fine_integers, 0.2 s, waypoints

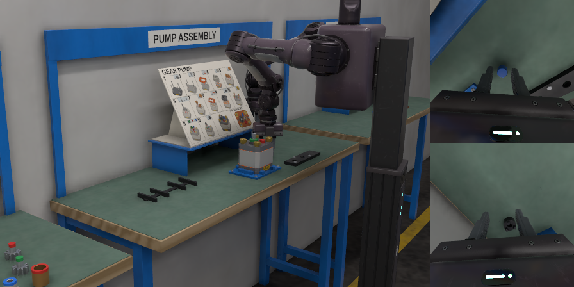R 512 -296 923, 0 0 -100, -77 63 0, 49. L 362 -72 877, 0 0 -100, -83 -56 0, 33. Base. Camera -359 1809 1444, 44 -86 -26, -89 -45 1
51159,-29578,92286,-13465,28372,26,4893,36151,-7153,87708,-27761,14669,-35,3329,0,0,0

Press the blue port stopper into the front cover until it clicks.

51131,-29582,92297,-13463,28364,20,4893,36142,-7113,87467,-27757,14671,-57,829,-1,-4,-1
